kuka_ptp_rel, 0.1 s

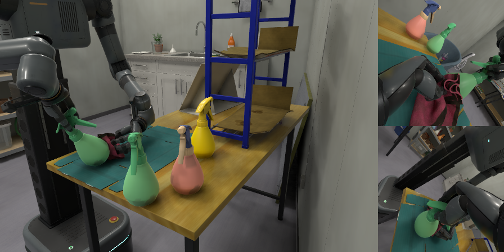R joints 25 50 -31 101 109 -101 -117, 415 -169 161, -4 39 -92, -89 40 21, 11, tips 17 28 123, 24 57 126, 6 54 123, -13 49 119. L joints -1 18 -29 90 94 -39 1, 438 -42 56, -25 -94 -22, -97 22 13, 3, tips 14 -28 123, 23 -46 123, 6 -47 124, -12 -44 120. Torso joints 728. Base. Camera 1148 -535 413, -58 75 -34, 79 61 -1

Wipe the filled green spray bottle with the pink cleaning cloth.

R: PTP_REL {A1 -0.12, A2 0.11, A3 0.05, A4 0.35, A5 0.00, A6 0.10, A7 0.16}
R: GRIP(0.0)
L: PTP_REL {A1 -1.84, A2 0.86, A3 -0.37, A4 2.64, A5 -1.34, A6 1.54, A7 2.24}
L: GRIP(0.0)
L: SET_thumb({thumb_x 0.2, thumb_y -3.5, thumb_z -2.0})
L: SET_index({index_x 0.0, index_y 1.9, index_z -2.0})
L: SET_middle({middle_x 0.0, middle_y 1.7, middle_z -1.3})
